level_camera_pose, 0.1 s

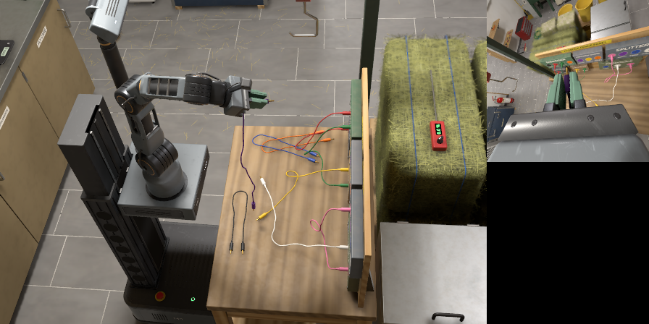R -72 1167 1101, 84 50 19, 6 27 -96, 11. Base. Camera 1812, -8 79 60, 99 10 0
R482792525584550519506527404011 B500500500

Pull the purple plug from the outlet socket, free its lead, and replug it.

R482792525584550519506527404000
